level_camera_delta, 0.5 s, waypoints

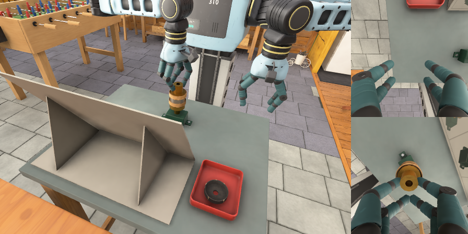R 6 313 564, 0 100 1, -79 1 -61, 24, tips 18 -21 131, 19 20 131, -19 7 127, -19 -6 127. L 240 305 457, 0 100 0, -93 0 37, 56, tips 19 36 131, 19 -37 131, -19 -36 131, -19 37 131. Base. Camera 458, 2 63 78, 100 -3 0

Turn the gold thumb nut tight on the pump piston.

R523501498500653501485t500511497i499483494m500498499r500502499 L501500499500500500501i500499500m500499500r500501500 B500500500
